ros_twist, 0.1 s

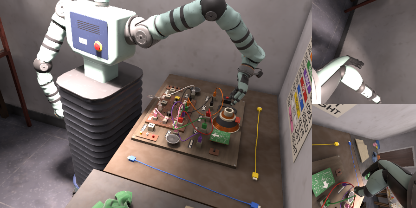R 81 -636 1033, -23 37 -90, -89 -46 3, 21, tips 12 16 104, 12 63 105, 6 36 62. L 52 303 710, 94 1 35, -27 -61 74, 81, tips 13 10 103, 18 -89 104, 3 -90 105. Base. Camera -846 -863 1613, 69 45 -56, 57 -82 4

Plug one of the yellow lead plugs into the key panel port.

right_twist: {linear: {x: -0.101, y: -0.179, z: -0.079}, angular: {x: 0.31, y: 0.23, z: 1.11}}
right_gripper: {position: 0.021}
right_thumb: {thumb_x: 0.000, thumb_y: 0.000, thumb_z: 0.000}
right_index: {index_x: 0.000, index_y: 0.000, index_z: 0.000}
right_middle: {middle_x: 0.000, middle_y: 0.000, middle_z: 0.000}
left_twist: {linear: {x: 0.000, y: 0.000, z: 0.000}, angular: {x: 0.00, y: 0.00, z: 0.00}}
left_gripper: {position: 0.081}
left_thumb: {thumb_x: 0.000, thumb_y: 0.000, thumb_z: 0.000}
left_index: {index_x: 0.000, index_y: 0.000, index_z: 0.000}
left_middle: {middle_x: 0.000, middle_y: 0.000, middle_z: 0.000}
cmd_vel: {linear: {x: 0.000, y: 0.000}, angular: {z: 0.00}}
